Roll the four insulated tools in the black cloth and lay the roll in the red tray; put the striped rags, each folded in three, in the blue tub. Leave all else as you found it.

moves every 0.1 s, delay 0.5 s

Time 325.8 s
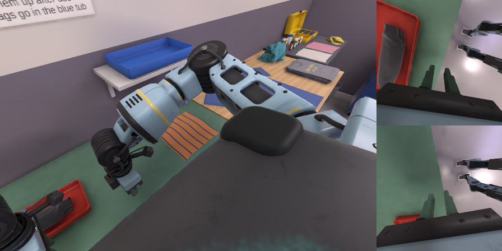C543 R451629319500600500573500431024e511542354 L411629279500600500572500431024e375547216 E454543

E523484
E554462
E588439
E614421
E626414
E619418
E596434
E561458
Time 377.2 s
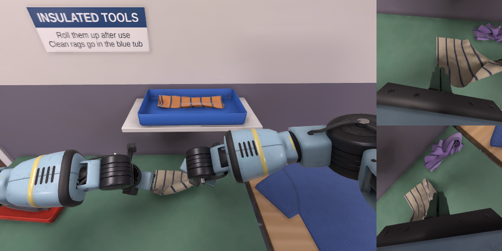C535 R508622352506587549587520455002e577549311 L462622345511586550598500478001e383566294 E500536

R509481489497514508500 L507477493496495501500
R509479491497514507500 L508476493497496501500e510486510
R509477493498514507500 L508475495497496500500e510484510
R510474494498515506500e512487495 L509473497497496500500
R510472495498515506500e511485494 L510471498497497500500
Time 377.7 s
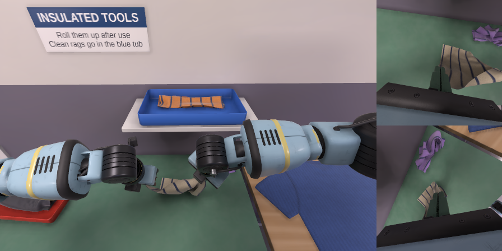C535 R513613345502591541569528433002e586547309 L465614341507589545599499486001e386563297 E500536

R511470496499515506500 L510470499497498500500
R511471496499515506500 L510471499497498500500
R511471497499515505500 L510471498497497500500
R510471497499515505500 L509470499498497500500
R509473497499514505500 L509473499498498500500
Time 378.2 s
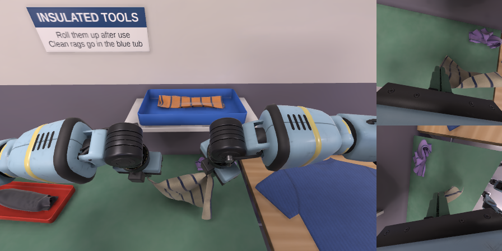C535 R518601340500593537545533417002e593542306 L469601338503591540600500494001e391556302 E500536

R507479498499511504500 L507479500
R505486499499507503500 L505486500499499500500
R503494499 L502494500499499500500
R501498500500501500500 L500498500
hold
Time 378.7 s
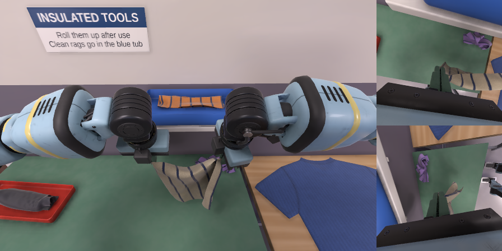C535 R523585338500594535516535408003e599535302 L474585337501593536600500498001e398548306 E500536

hold
L500500500
hold
hold
hold
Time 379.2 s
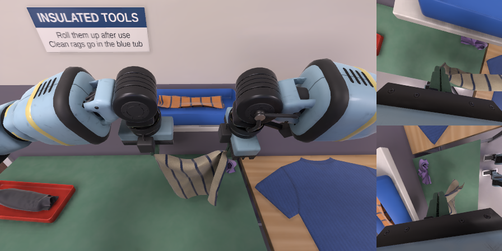C535 R526578337500594534503534406003e601533301 L476578337500594534600500500001e401544308 E500536

hold
hold
hold
hold
hold
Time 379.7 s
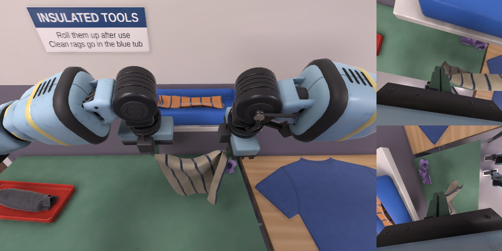C535 R526578337500594534503534406003e601533301 L476578337500594534600500500001e401544308 E500536

hold
hold
hold
hold
R500501495499501500500 L500501495499500500500e499495500
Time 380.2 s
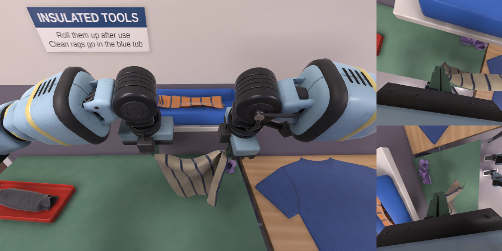C535 R526578337500594534503534406003e601533301 L476578337500594534600500500001e401544308 E500536

R500502489498501500500 L500502490498500500500e498491499
R501503481497500500500 L500503482496500500500e497490498
R501504475496500500500 L501504475494500500500e497494498
R501506471495500500500 L501506471493500500500e498499499
R501507471495500500500 L500507470492500500500e497497499
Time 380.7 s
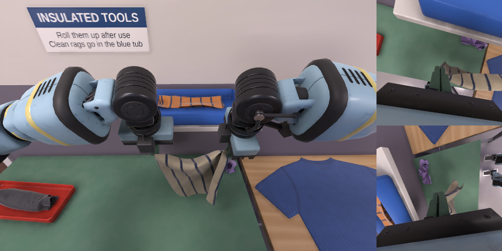C535 R526578337500594534503534406003e601533301 L476578337500594534600500500001e401544308 E500536

R501507471495500500500 L500506471492500500500e496492498
R501507470495500500500 L500505471493500500500e497494498
R501507470494500500500 L500507471493500499500e498500499
R500509471493500500500 L500510471492500500500
R500512472493500499500 L500512472493500500500
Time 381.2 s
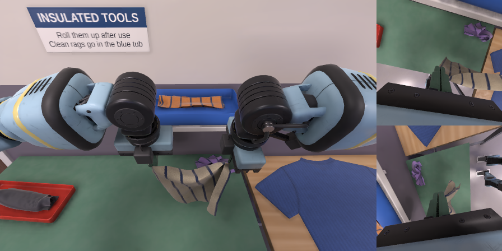C535 R526580327500596529503529404003e602533300 L476580326500596526600500500001e400541307 E500536

R500514474493500499500 L501514475494500500500
R501520480494500500500e500508500 L501520481495500500500
R501525487496500500500 L501526487497500500500
R500528494 L501529493
R499530498 L500531498
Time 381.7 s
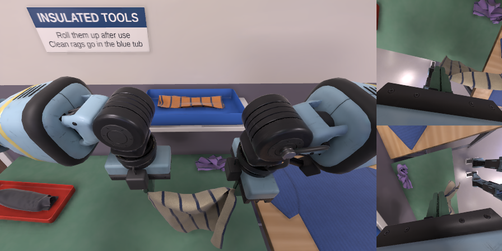C535 R526584310500598519503519402003e604535299 L475584310500599513600500500001e399540306 E500536

R499530503502500501500 L499530503
R500529507504500501500 L499529507502500500500
R500527511506500500500 L499527512503500500500
R500526514508500500500 L500526515503500500500
R500525517509500500500 L499525517504500500500
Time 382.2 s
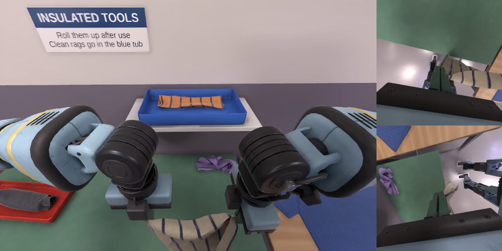C535 R526596301500599511503511401002e603541300 L475596301500600506600500500001e399547307 E500536

R500524518509500501500 L499525517504500500500
R500523518510500501500e498511500 L499524518504500500500
R500523519510500500500 L500523519505500500500
R499522520509500500500 L499522520505500500500
R500521522509500500500 L499521522505500500500
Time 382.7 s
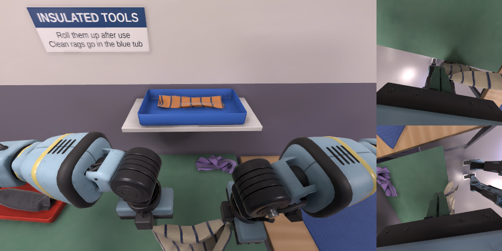C535 R526612306500598519503519402002e603550301 L475611306500600509600500500001e399556306 E500536

R500521522509500501500 L499521522504500500500
R499520522509500501500 L500520522504500500500
R499520522509500500500 L499520522505500500500
R500520522509500500500 L499521522505500500500
R500520522508500500500 L499521522505500500500
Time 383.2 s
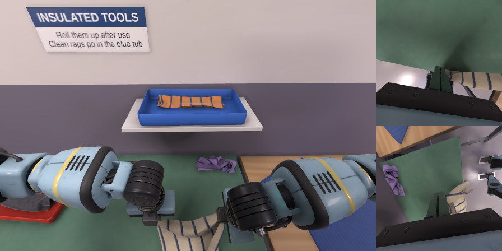C535 R526624316500593536503536407003e601557301 L475624316500599517600500500001e399562305 E500536

R500521521507500501500 L499521521505500500500
R500523516505500501500e494511499 L499522516505500500500
R500523509503500500500 L500523510
R500518503502500500500 L500519503502500500500
R500513498 L500513498
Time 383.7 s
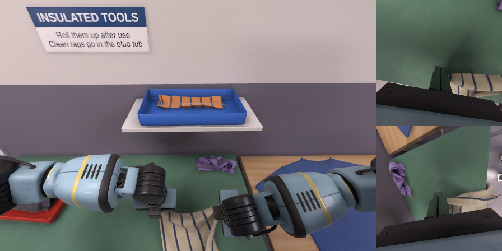C535 R526635328500586550503550414002e600564300 L475635328500597524600500500001e400568304 E500536

R500506498 L500506497
R500502499
hold
hold
hold
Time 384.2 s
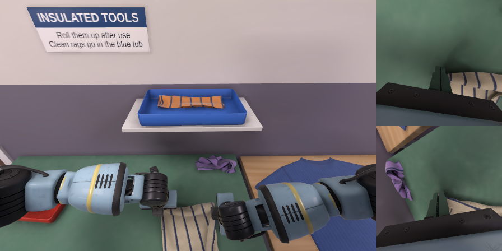C535 R526647335500582557503557418002e597571300 L475647335500595530600500500001e403574303 E500536

R500501499499500500500
R500502497496500500500
R501504495493500500500
R502505495492500500500
R501505495493500500500
R500503496495500500518
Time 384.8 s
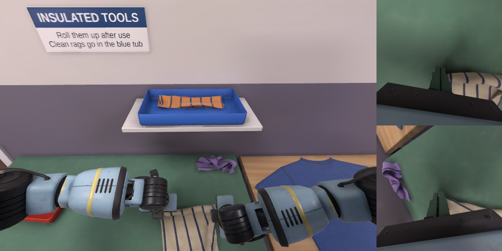C535 R526649335500582557503557418002e597572299 L475649335500595531600500500001e403575303 E500536

R500500498497500500500
hold
R500499500
R500499500
R500497500498500500500
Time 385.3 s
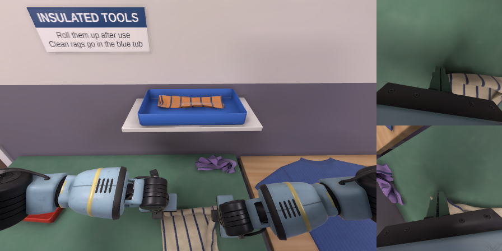C535 R527651332500588547503547412002e597571300 L475649335500595531600500500001e403575303 E500536

R501495500495500500503
R502492500492500499500
R502489500489500499500
R502488502487500500500
R502489504486500500500
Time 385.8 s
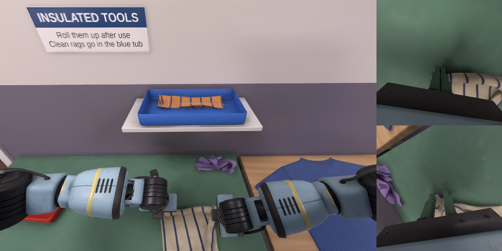C535 R527651332500589545503545411020e597571300 L475649335500595531600500500001e403575303 E500536

R501491505486500500500
R500492506487500500503
R500493506487500500500e493491506
R500493506488500500500
R500495504490500500500
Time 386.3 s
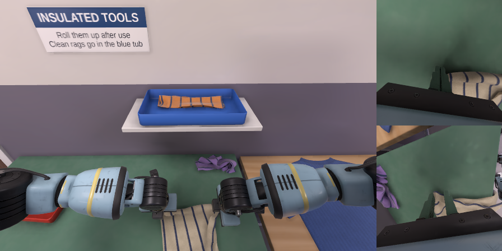C535 R528646332500596528503528404023e598565301 L475649335500595531600500500001e403575303 E500536

R500496503493500500500
R500498502
hold
hold
R502498499500500501500 L500495501
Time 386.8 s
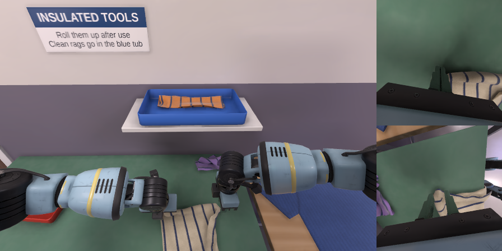C535 R528641335500600504503504400026e595560303 L475649334500595531600500500001e403575303 E500536

R503495498500500503500 L500488502
R505491497500501505500 L500479504
R507490495500501507503 L499473505
R508488495500501509500 L499469505e496481504
R508487494500502510500 L499468505e497480504
R506486493500503512500 L500468505e497482504
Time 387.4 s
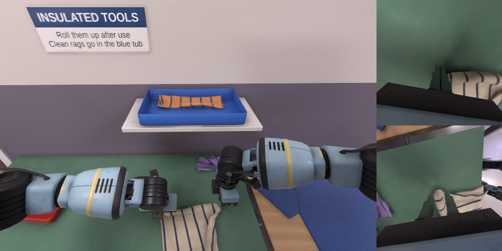C535 R528640335499600500503500400026e594560304 L475648334500595531600500500001e403574303 E500536

R505486493500503513504 L500469504e498484503
R504485493500504515500 L500469504e498484503
R502485493501505515500 L501469504e499484502
R501490493500504512500 L501472502501499500500e499485502
R500492496500503509500 L501471502e499484502
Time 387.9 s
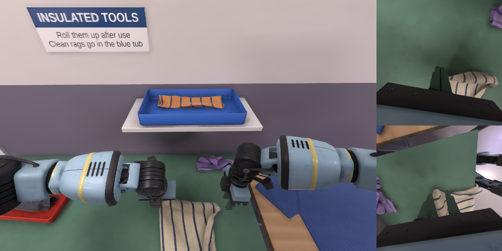C535 R532634334485599501501501400029e605559298 L475634337500595531600500500001e401566305 E500536

R500495498500502506500 L500470503
R500497499500501504503 L501468503
R499497498500501504500 L502467502501500500500
R500496498500502505500 L501468502
R500493496501503508500 L501471502501500500500
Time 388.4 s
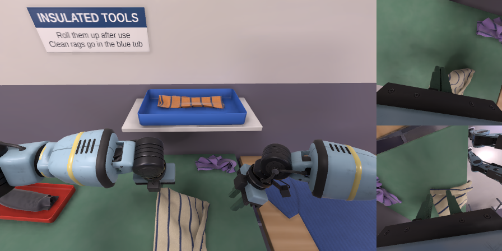C535 R533627330462592504493501400033e618559288 L475617339500595532600500500001e400558306 E500536

R498489495502504513503 L501474502
R497488494502505515500 L502476501501500500500e501485501
R497488494502506515500 L502475501
R495489494502506515500 L502474501501500500500
R494489496503506515500 L502474501502500500500
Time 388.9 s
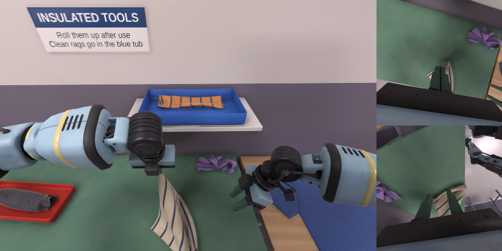C535 R533625329453588505490501401036e622559283 L475600340500594533600500500001e400550307 E500536

R493491497503506515500 L502473500502500500500
R493492497503505514500 L502471500502500500500
R493492497503505512500 L503469500503500500500
R493493498503505511500 L503468500503500500500
R493494498503504511500 L502468500502500500500e504480498
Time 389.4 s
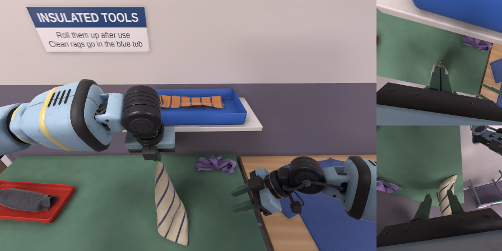C535 R532619326433573514480501402039e629561273 L476586341500594535600500500001e401542307 E500536

R494494498503504510500 L502470500502500500500
R495495498502503508500 L502477500502500500500
R497497499501502506500 L502485500
hold
R499500500 L500498500
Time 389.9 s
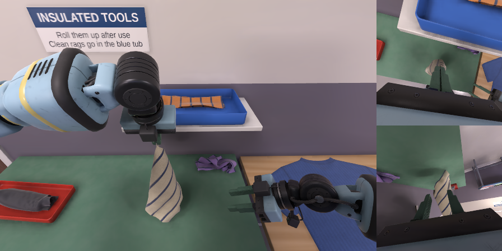C535 R528614324420554526470501405039e632564266 L478570341500592540600500500001e403534307 E500536

hold
hold
hold
hold
hold
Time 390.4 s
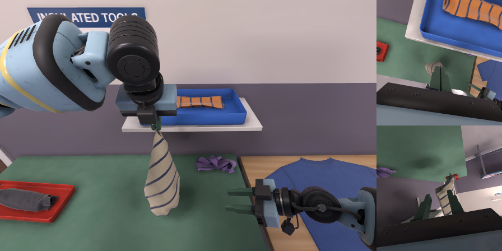C535 R526612324415542531466500406039e633567263 L478560341500591542600500500001e404528307 E500536

hold
hold
hold
hold
hold
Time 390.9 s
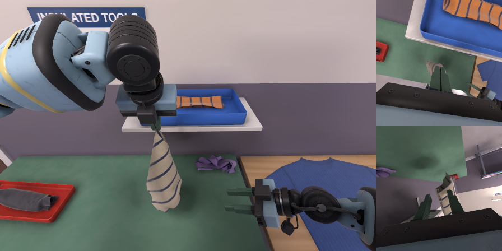C535 R526612324415542531466500406039e633567263 L478560341500591542600500500001e404528307 E500536

hold
hold
hold
hold
hold
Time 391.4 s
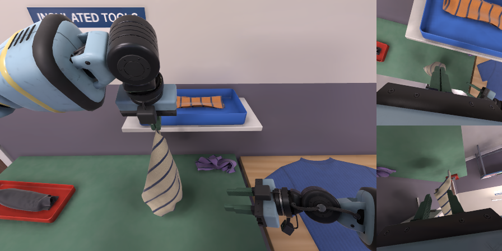C535 R526612324415542531466500406039e633567263 L478560341500591542600500500001e404528307 E500536

hold
hold
hold
hold
hold
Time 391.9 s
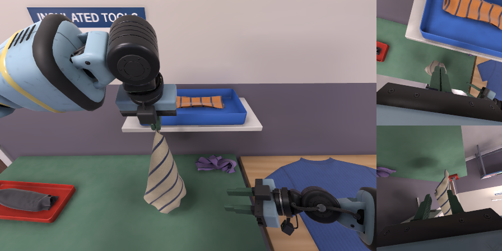C535 R526612324415542531466500406039e633567263 L478560341500591542600500500001e404528307 E500536

hold
hold
hold
hold
hold
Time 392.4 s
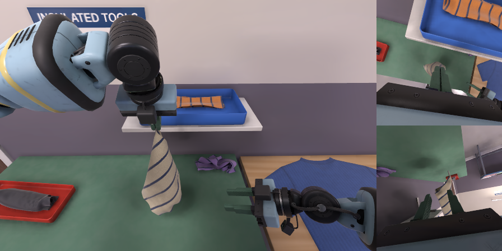C535 R526612324415542531466500406039e633567263 L478560341500591542600500500001e404528307 E500536

hold
hold
hold
hold
hold
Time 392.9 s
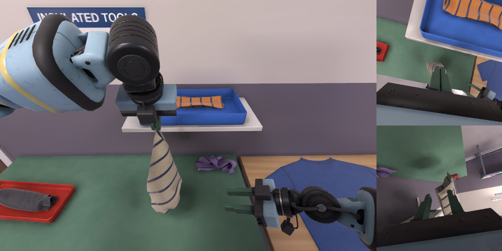C535 R526612324415542531466500406039e633567263 L478560341500591542600500500001e404528307 E500536

hold
hold
hold
hold
hold
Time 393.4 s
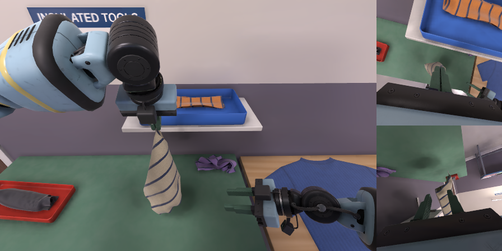C535 R526612324415542531466500406039e633567263 L478560341500591542600500500001e404528307 E500536

hold
hold
hold
hold
hold
